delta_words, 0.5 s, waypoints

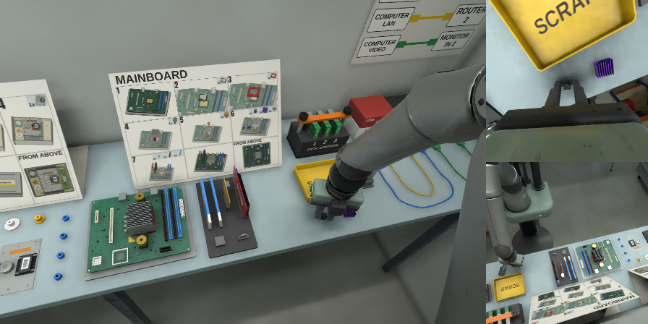R 254 655 366, 0 100 1, 99 0 -14, 24. Base. Camera 668, 5 78 63, 100 -6 0

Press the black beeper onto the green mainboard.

R right 0 close 24 B500500500
